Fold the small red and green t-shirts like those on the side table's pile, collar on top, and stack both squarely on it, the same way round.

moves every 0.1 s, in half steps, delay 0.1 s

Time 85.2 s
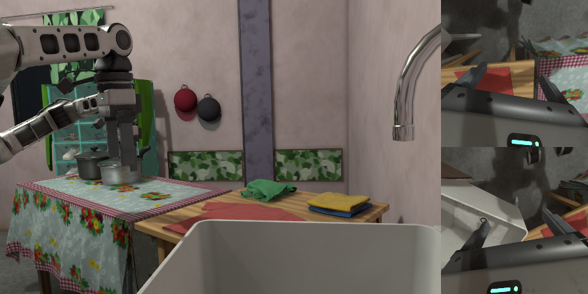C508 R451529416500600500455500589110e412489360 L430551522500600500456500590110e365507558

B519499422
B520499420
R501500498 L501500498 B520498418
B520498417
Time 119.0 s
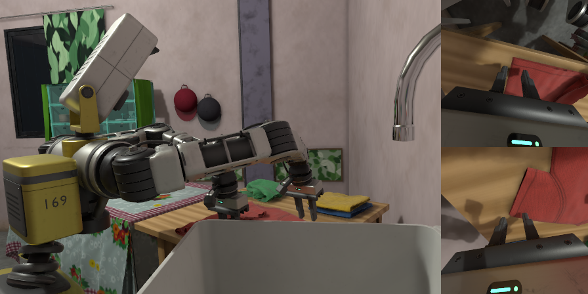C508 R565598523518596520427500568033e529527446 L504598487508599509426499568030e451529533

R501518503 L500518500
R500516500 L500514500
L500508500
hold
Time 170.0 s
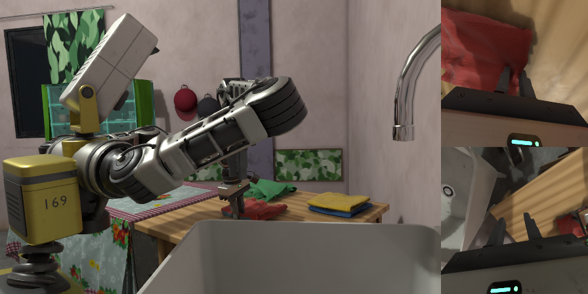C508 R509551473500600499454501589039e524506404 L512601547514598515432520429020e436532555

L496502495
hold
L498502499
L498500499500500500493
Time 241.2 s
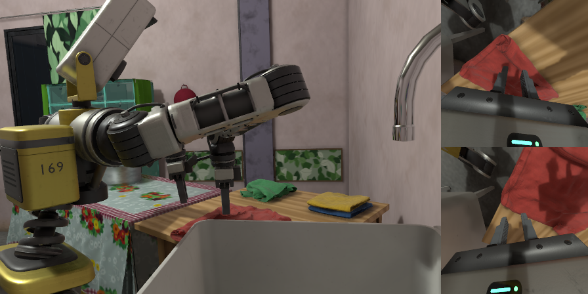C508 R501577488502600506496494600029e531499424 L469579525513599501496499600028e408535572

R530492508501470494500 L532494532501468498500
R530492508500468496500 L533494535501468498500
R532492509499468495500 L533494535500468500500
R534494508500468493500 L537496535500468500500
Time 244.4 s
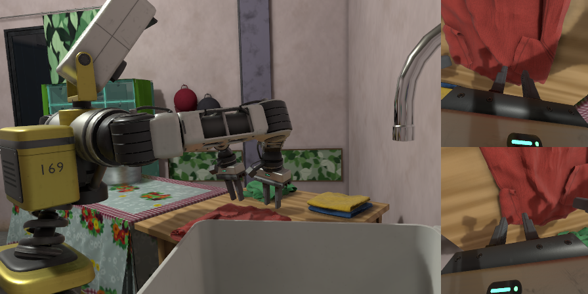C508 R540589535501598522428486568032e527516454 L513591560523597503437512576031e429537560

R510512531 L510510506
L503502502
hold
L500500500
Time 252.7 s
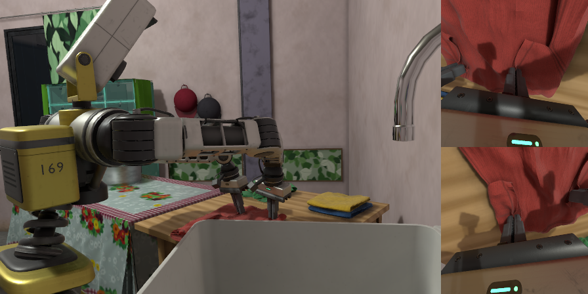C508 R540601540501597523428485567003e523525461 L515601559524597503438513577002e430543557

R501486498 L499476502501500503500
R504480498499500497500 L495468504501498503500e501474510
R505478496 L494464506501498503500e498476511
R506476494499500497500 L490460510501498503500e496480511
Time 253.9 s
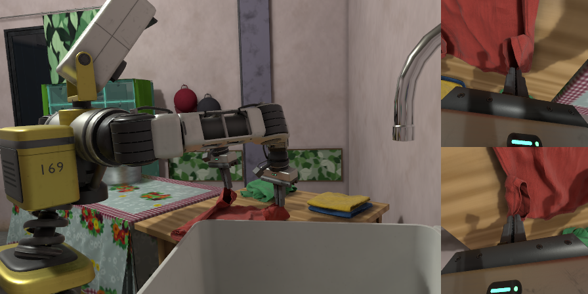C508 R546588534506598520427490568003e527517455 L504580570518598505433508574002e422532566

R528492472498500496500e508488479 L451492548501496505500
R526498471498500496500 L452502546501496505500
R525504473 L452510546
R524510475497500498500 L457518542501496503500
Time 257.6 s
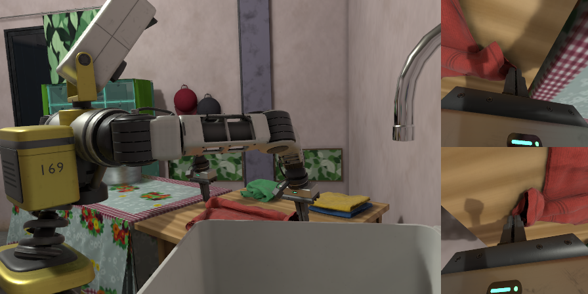C508 R562600523518596520427500568003e529521448 L482600597510599512426500568002e408539571

R496502495
L498500499
hold
hold
R508502507 L507502508
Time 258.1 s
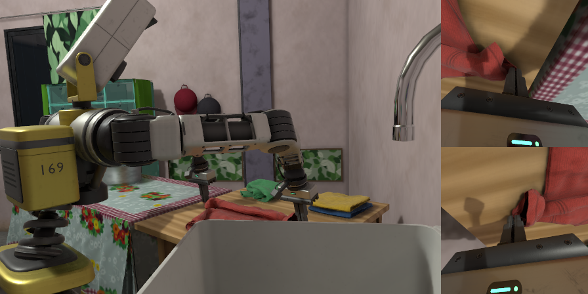C508 R561600522518596520427500568003e529521447 L482600596510599511426500568002e407539572

R515504513 L512502516
R517504514 L515502518
R515504513 L514502515
R514502512 L513504514
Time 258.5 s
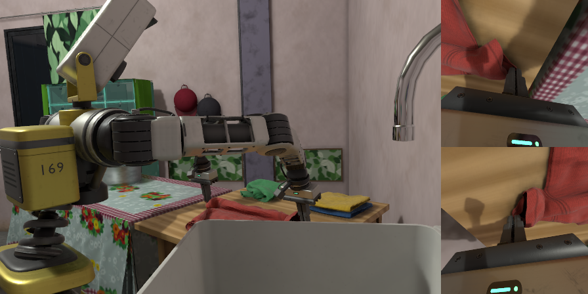C508 R564601524518596520427500568003e528523450 L484601599510599511426500568002e410539570

R512504511 L511504513
R511502509 L508502509
R508502507 L507500508
R507500504 L505500507
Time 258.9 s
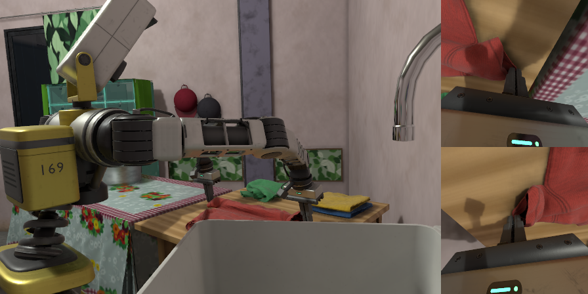C508 R567601527518596520427500568003e527525454 L486601601510599511426500568002e414539569

R505500503500500500507 L504502505500500500510
L501500503500500500508
L500500500
hold
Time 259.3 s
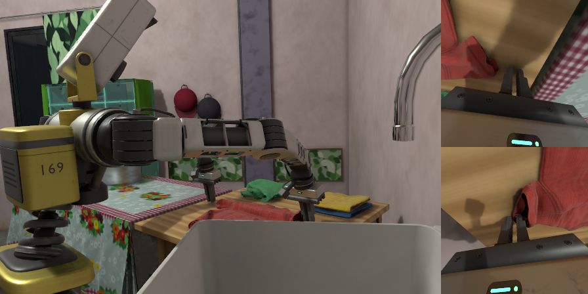C508 R567601527518596520427500568010e526526455 L487602602510599511426500568009e415539568

R500500500500500500508 L500500500500500500509
hold
hold
hold
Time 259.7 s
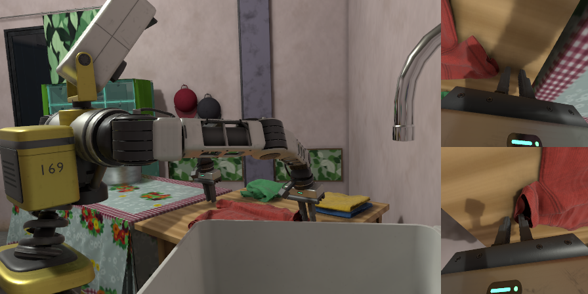C508 R567601527518596520427500568018e526526455 L487602602510599511426500568018e415539568

hold
R505500496 L495500504
R512500491 L491500511
R520500486 L486500520
R523500481 L482498524
R522498482 L483498522
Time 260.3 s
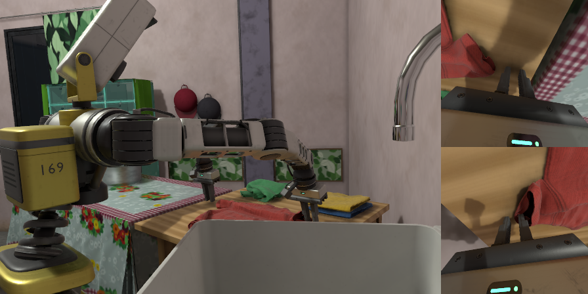C508 R570601525518596520427500568018e526526455 L485602604510599511426500568018e414539568

R517496487500500500504 L487496515502500501507
R509486492 L492484509504500498500
R503474495501500498505 L497468505505500496510e477486512
R499458497 L499452502506502494500e477476517
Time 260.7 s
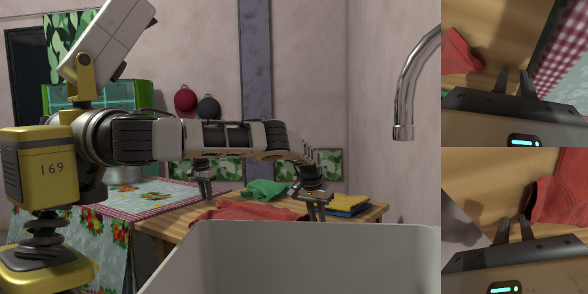C508 R573600522518596520427500568022e527526453 L482600608511599512426500568025e412538570

R499450495500500500504 L499444502506502494507
R496448495 L498450499506502494500
R496452495 L500462500506502494508
R494458494497500501500 L504480498506500494500
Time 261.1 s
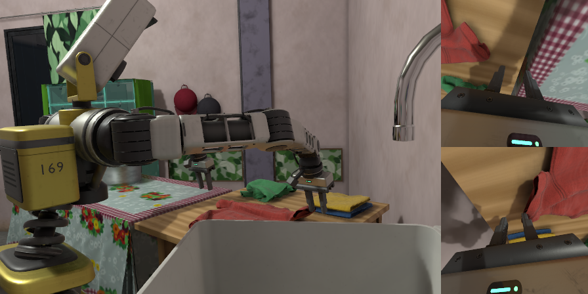C508 R573590521519596521427500568030e529519449 L482589608516597517427500569040e406534573

R492464491496500502500 L507492495505500496508
R486468488 L512500491505500496500
R484470484498500503500e505474480 L518500485506500494508
R480470479498500503500e505470475 L525500480506500494500
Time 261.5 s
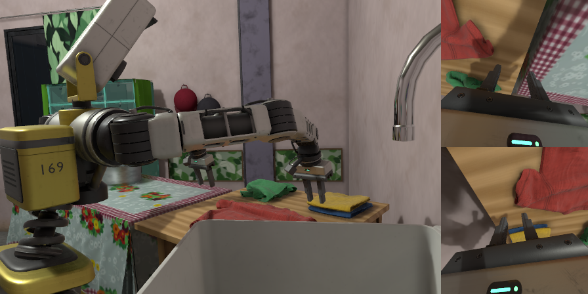C508 R571582519518597519427500568030e530514446 L484586607519596520427500569056e404533574

R475472476496500502500 L533500475505500496507
R472474472496500502500 L539500469505502496500
R470474469496498502500 L543500465506502494508
R465474464496498502500 L548500461506500494500
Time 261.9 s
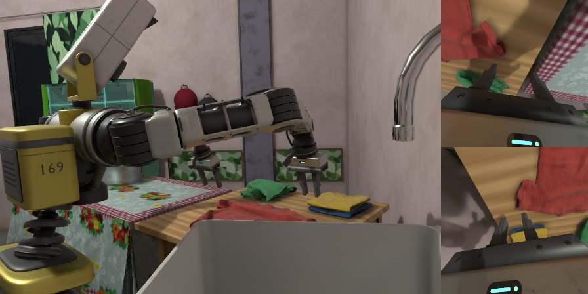C508 R566576514516597517427500568030e531508439 L490586602523594524428500569071e407534573

R462474462498500503500 L554500458505500496508
R459476458498500503500 L558500455505500496500e546496480
R456478456496500502500 L563500451506500494508
R453480454496500502500 L569498445506500494500
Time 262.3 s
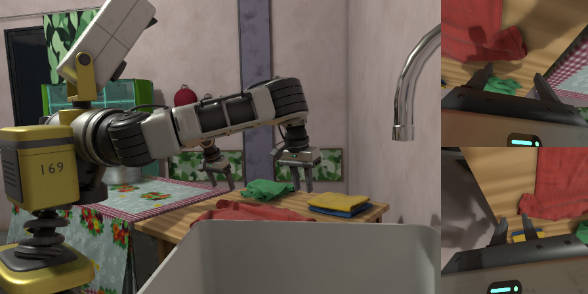C508 R557570506514598515426500567030e532504429 L502586593526592528428500569087e416535569

R450482450495500504500 L572500442506500494507
R448484447e495486449 L578500441506500494500
R446486446498500503500e493486445 L581500436506500494508
R442488444498500503500 L586498432506502494500
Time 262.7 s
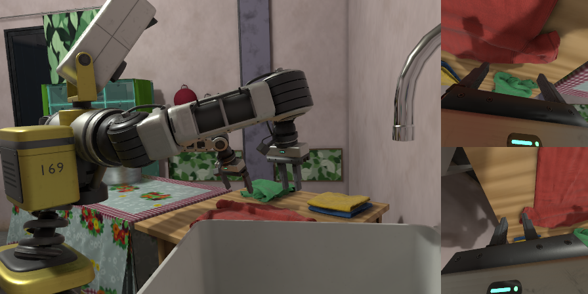C508 R547566496512598513426501567030e531501418 L517587580530590531428500569102e429535560

R444490445496500502500 L581498436505502496500
R464496466 L551500460504500498500
R488500489 L517500487
R499500502499500502500
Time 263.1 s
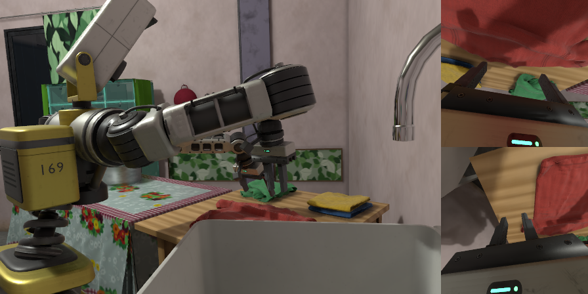C508 R536564485511599512426501567030e529500407 L533586567533588534428500570110e443534545

hold
R503502506500500500504 L500500500500500500491
R514510543506500494500 L492500509502500497500
R524518583512500491504 L487500518506500494491
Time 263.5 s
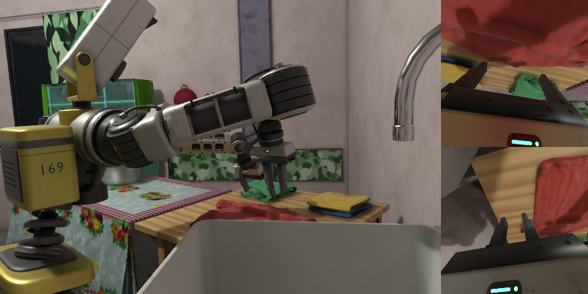C508 R536564486511599511426500567034e529500408 L533586568533588535428500569100e443534545

R526522598514502487500 L484502523506500494500
R527524597515502486504e504502576 L485502519506502494491
R526526591515500486500e501504570 L485502519506502494500
R523526587515500486504 L487502518506500494491
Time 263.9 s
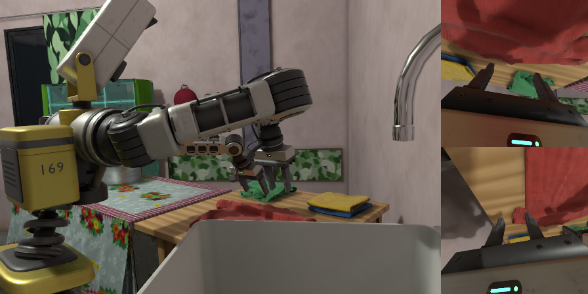C508 R542568504519596520427500568042e531501423 L530586572537585538428500570082e438535552

R525526581517502487500 L490502517506500494500
R525528577517502487505 L491502516506500494491e483498518
R523528573515502486500 L492502514506500494500
R521528568515500486504 L494502510506500494491
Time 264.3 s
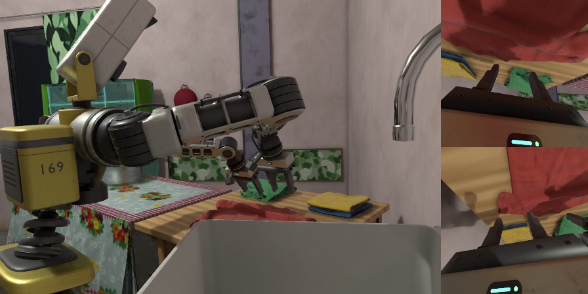C508 R547574522529591530428500569051e531504436 L528587576541581542428500570064e433536556

R521528560517500487500 L496504511507500492500
R519530555514502487500 L498504508506500494500
R518532552510502490500 L498508508504500498500
R518534552506500494500 L500512507
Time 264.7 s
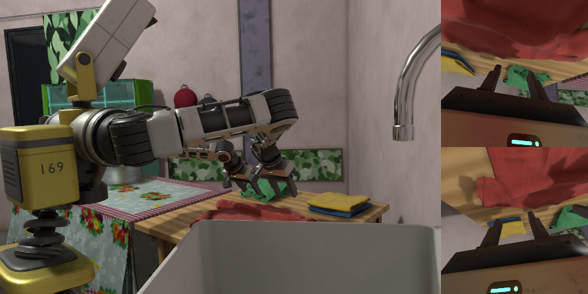C508 R551581536538584539428500570055e529510446 L527587578545577545428501570055e430537558

R519536548505500496500 L502516508
R515536541 L503520506
R512534532504500498500 L501522505
R508530526504500498500 L501522503
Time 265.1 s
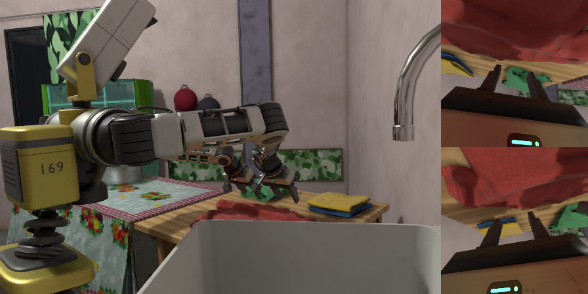C508 R555588546540581542428500570055e526517456 L527591579545577546429500570055e431539557

R505528515 L501520503
R505526507501500498500 L501520503
R501524505 L501518503
R502522504 L502518501
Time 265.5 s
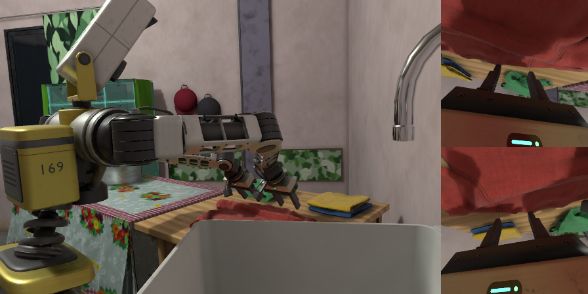C508 R556595550542580543428500570055e523522460 L527595580545577546429500570055e431541556

R502522501 L502518501
R502518501 L499518502
R499510502 L499510502
hold
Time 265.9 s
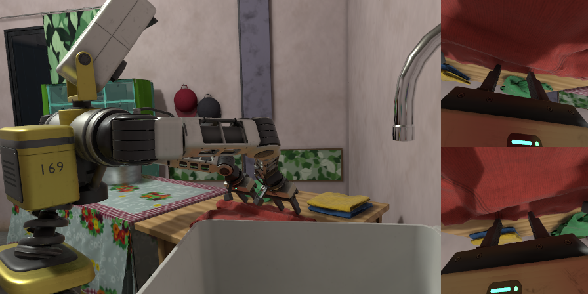C508 R557599550542580543428500570055e522526462 L527599580545577546429500570055e432543555

hold
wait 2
R500502500 L500502500
R500504500
R500506500
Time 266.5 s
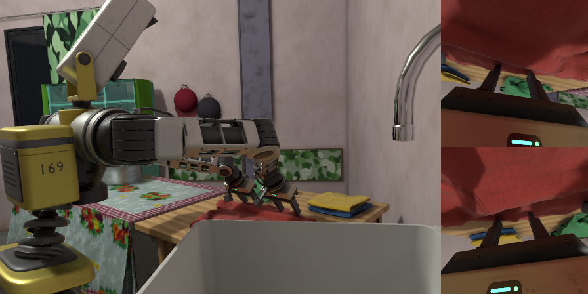C508 R557600550542580543428500570055e522526462 L527600581545577546429500570055e432543555

R500506500
R500504500
R500504500 L500502500
R500504500
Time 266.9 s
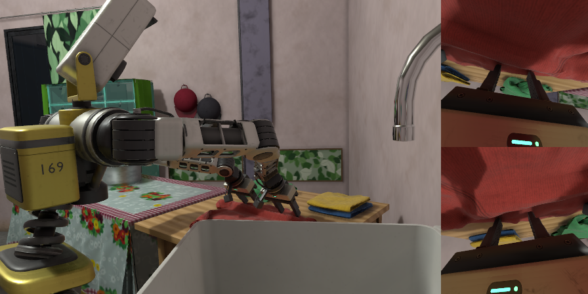C508 R557601550542580543428500570055e522527462 L527600581545577546429500570055e432543555

R502506501 L502502501
R507506504 L505502503
R508506507 L506502506
R507506508 L508502507
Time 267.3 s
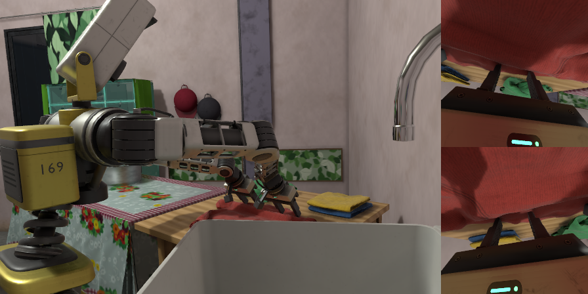C508 R557602551542580543428500570055e522527463 L528600581545577546429500570055e432543554

R505506507 L507502508
R506506506 L507502508
R508506507 L508502507
R508506507 L508504507
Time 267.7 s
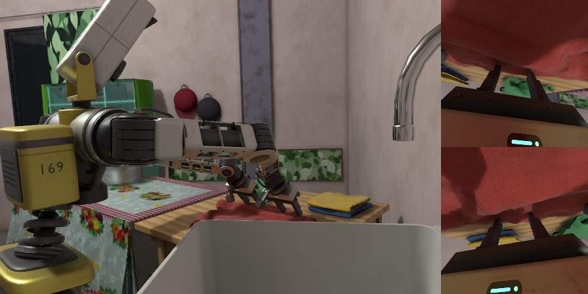C508 R559602552542580543428500570055e520529464 L529601583545577546429500570055e434543552

R508506507 L508504507
R508506507 L508504507
R508506507 L508504507
R508506507 L507504508
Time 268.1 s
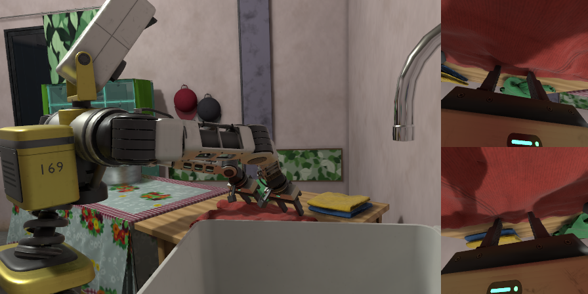C508 R560602554542580543428500570055e519530466 L531601584545577546429500570055e436543550

R505506507 L507504508
R505506507 L508504507
R506506506 L505504507
hold
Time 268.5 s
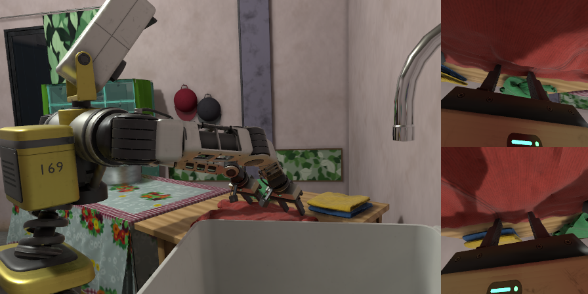C508 R562602555542580543428500570055e517531468 L532602585545577546429500570055e438543547

hold
hold
R498488499 L498486499
R497470498 L497470498
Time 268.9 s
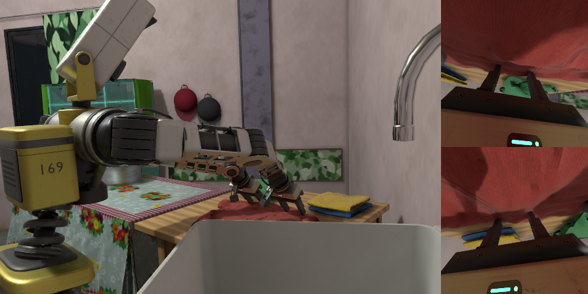C508 R562602555542580543428500570055e517532469 L532602586545577546429500570055e439543546

R495460497 L495460497
R492462493500500500497 L493462496500500500497
R485464489495498504500 L490466497496500502500
R478464485491498508495 L486466501493500505500
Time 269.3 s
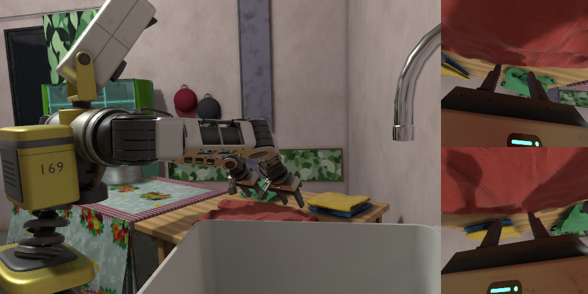C508 R561594554542580543428500570052e520526466 L531594585545577546429500570052e436540552

R464464479489500512500 L477466508493498508500
R453464473489500512500 L471470511493498508496
R443464467489498512500 L466470515492500507500
R438466464489498512496 L462472517492500507500
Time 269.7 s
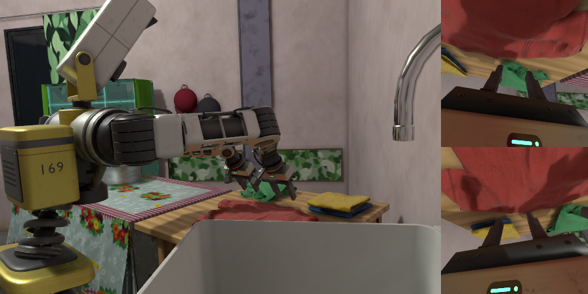C508 R552586549534586536428500569050e523519462 L526587587541581542428500569048e433537556

R431470463489500512500 L459476518493498508500
R430476462487500511500 L462480517492498509496
R430482465487500511500 L465484517491500508500
R433486468489500512497 L469490517492500507500e481486517
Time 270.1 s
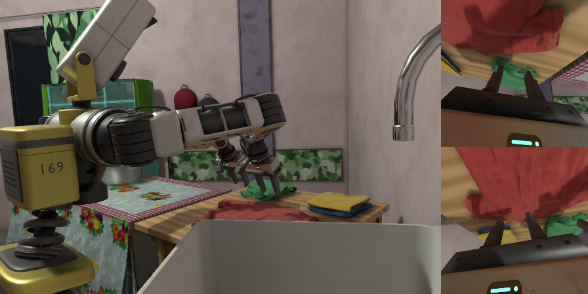C508 R537580541527592529427500569046e525511456 L517581591535586537427500569044e427534562

R435490472489500512500 L472498516494500506500
R438492476487500511500 L476500514494500506496
R437494477487500511500 L476500514495500504500
R434496478489500512500 L476500514495500504500
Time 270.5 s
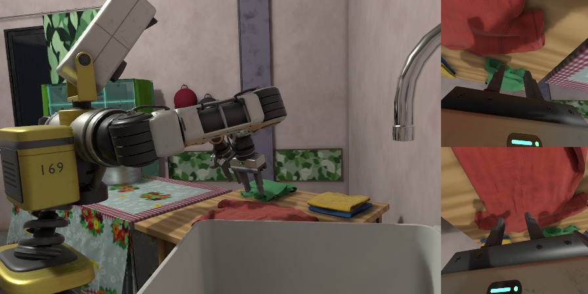C508 R523577536519596521427500569043e525508455 L512581594532589533428500569040e423532565

R433496480490500510500e492486509 L477502512495500504500
R432496482490500510497e490486513 L480504511495500504496
R431496483489500512500 L480506511495498504500
R430498485489500512496 L479506513494498506500
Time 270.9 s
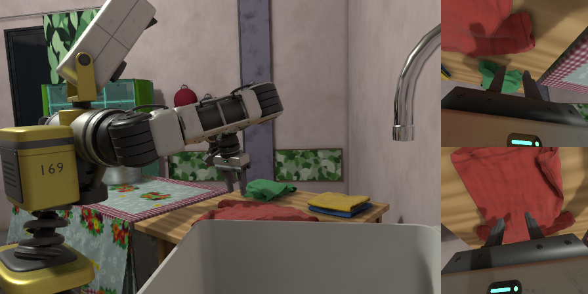C508 R509576531512599513427500569040e524505457 L507581597529591529428501569036e420532567

R430498485487500511500 L481508512494500506500
R427498486487500511500 L482510511495500504497
R426498488490500510500 L482512511497500505500
R430500490490500510500 L484512512497500505500
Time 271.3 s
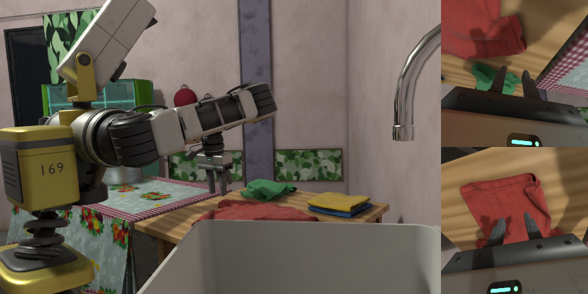C508 R493576528503600504427500569039e521505462 L503583599525593526427500568033e419533568

R456500493 L492508507
R485500498498500503500
hold
L500500500
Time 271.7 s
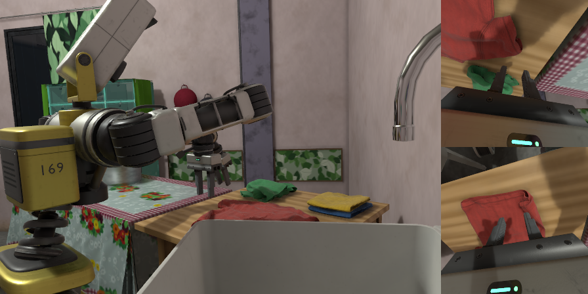C508 R485576527499600500427500569039e519505465 L501584600523594525427500568033e418533568

R502502501 L500502500
R499512506 L498508499498502499500
R496526511500502500503 L498516496497502501500
R492532514 L498518496
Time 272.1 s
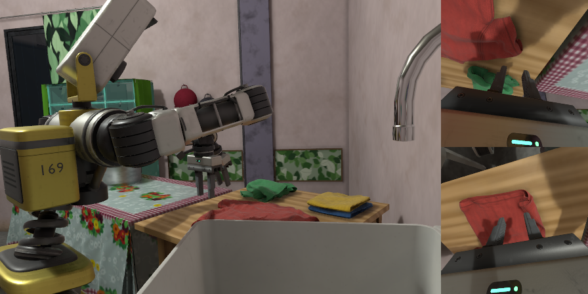C508 R485577528499600500427500569042e519506465 L501585600524594524428501569033e418533568

R495530513 L500518496499502502500
R496530511501502498500 L499516495499502502500
R496530511 L498516496
R495530509 L499518497499502502500
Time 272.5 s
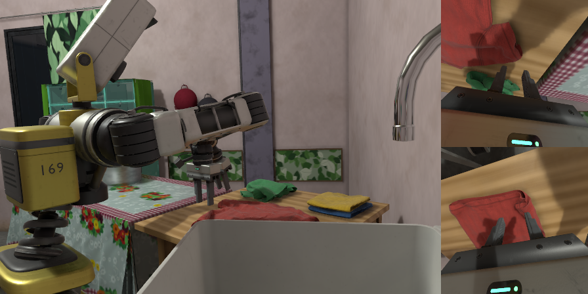C508 R484585531500600500429500570042e517511470 L500590599523595523428500570033e418535567

R496528507500502500504 L499518497496502502500
R497528505 L499516497
R498528503e492506509 L498514499499502502500
R499530502e493508508 L498514499499502502500e504500498
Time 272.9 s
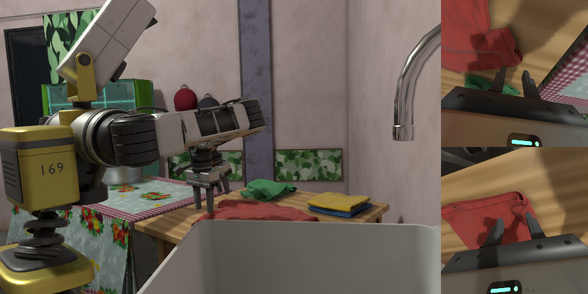C508 R483591532500600500429500571046e516514471 L500593599522595521429501571033e419537567

R499530502e496516507 L500514500
R498532499 L500514500
R500532500 L498518499
R500526500 L500514500
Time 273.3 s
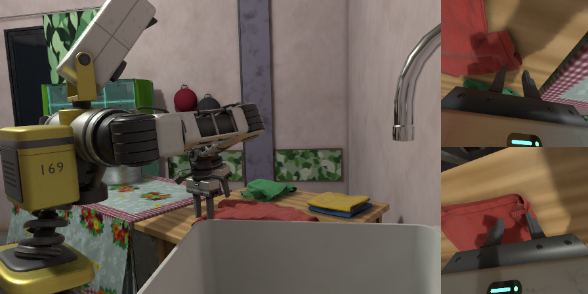C508 R483597532500600500429500571046e515516473 L500596598521595521430500571033e420537566

R500518500500500500487 L500514500
L500512500
R500502500500500500485 L500510500
L500508500
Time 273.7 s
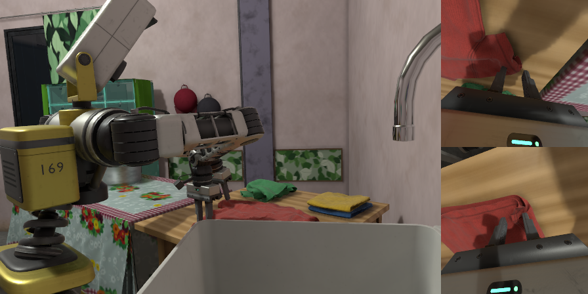C508 R483601532500600500429500571021e514519473 L500599599521595521430500571033e420539566

R500500500500500500488 L500506500
L500504500
R500500500500500500497 L501504498
L500506500
